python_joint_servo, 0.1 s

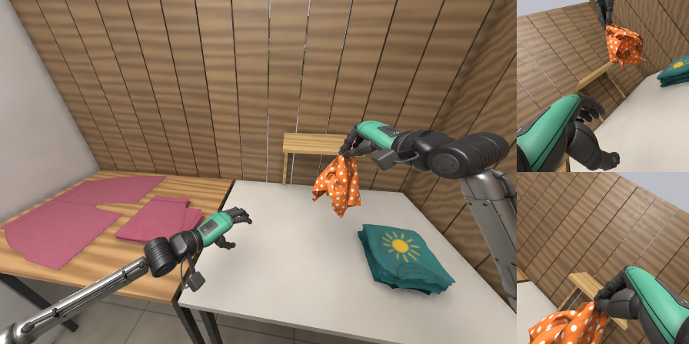R joints 39 31 -12 121 36 -66 13, 565 -151 1206, 60 23 -77, 71 29 64, 0, tips 14 42 126, 22 52 126, 5 51 126, -13 47 121, -28 49 109. L joints 3 58 -25 123 34 -13 16, 470 129 963, 51 -39 -76, -61 46 -65, 70, tips 15 -4 124, 21 -89 126, 4 -89 125, -13 -90 122, -27 -88 109. Torso joints 312. Base. Camera 118 14 1393, 85 13 -50, 15 -99 -1
right.servo_j([0.681, 0.546, -0.209, 2.115, 0.625, -1.149, 0.233])
right.gripper.move(0.000)
right.move_thumb(0.014, 0.042, 0.126)
right.move_index(0.022, 0.052, 0.126)
right.move_middle(0.005, 0.051, 0.126)
right.move_ring(-0.013, 0.047, 0.121)
right.move_little(-0.028, 0.049, 0.109)
left.servo_j([0.047, 1.004, -0.430, 2.153, 0.597, -0.223, 0.281])
left.gripper.move(0.070)
left.move_thumb(0.015, -0.004, 0.124)
left.move_index(0.021, -0.089, 0.126)
left.move_middle(0.004, -0.089, 0.125)
left.move_ring(-0.013, -0.090, 0.122)
left.move_little(-0.027, -0.088, 0.109)
torso.move(0.312)
base.move(0.000, 0.000, 0.000)

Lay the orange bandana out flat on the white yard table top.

right.servo_j([0.689, 0.518, -0.270, 2.090, 0.672, -1.123, 0.187])
right.move_thumb(0.020, 0.086, 0.102)
right.move_index(0.019, 0.026, 0.113)
right.move_middle(0.005, 0.038, 0.119)
right.move_little(-0.028, 0.048, 0.109)
left.servo_j([0.079, 0.997, -0.516, 2.081, 0.600, -0.089, 0.243])
left.move_little(-0.028, -0.092, 0.108)
